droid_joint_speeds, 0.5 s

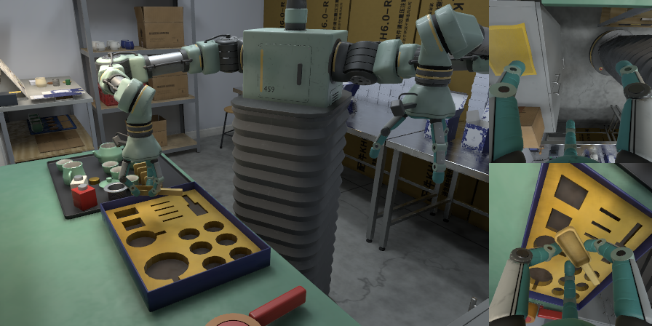R joints 83 42 -91 103 -129 104 63, 493 -208 1021, 0 0 -100, -83 56 0, 35, tips 0 -24 145, 28 16 147, -19 9 145. L joints 123 75 -109 117 -118 121 -90, 376 404 1180, 0 0 -100, 0 -100 0, 142, tips 0 82 147, 71 -41 147, -71 -41 147. Torso joints 491. Base. Camera 1157 428 1456, -82 -43 -38, -47 88 0

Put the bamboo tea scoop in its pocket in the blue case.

[0.03, 0.00, -0.10, 0.18, 0.02, -0.08, -0.46, 0.86, 0.000, 0.000, 0.000, 0.000, 0.000, 0.000, 0.000, 0.000, 0.000, 0.00, 0.00, 0.00, 0.00, 0.00, 0.00, 0.00, 0.00, 0.000, 0.000, 0.000, 0.000, 0.000, 0.000, 0.000, 0.000, 0.000, 0.000, 0.000, 0.000, 0.000]
